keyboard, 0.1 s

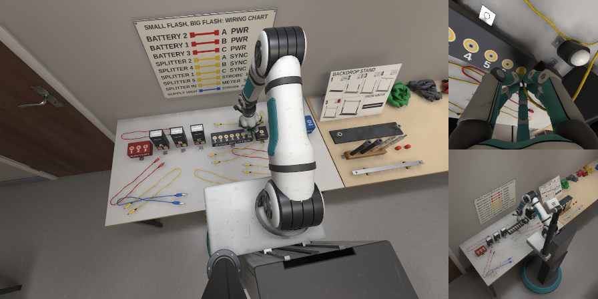R 148 897 573, 16 99 -1, 97 -16 -19, 14, tips 0 -16 145, 13 -5 145, 8 11 144, -9 11 144, -13 -4 145. Base. Camera 1741, 0 90 44, 100 0 0

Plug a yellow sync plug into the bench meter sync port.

> r6 z18 thumb 0 -4 1 index 5 -2 1 middle 3 4 0 ring -3 4 0 little -5 -2 1
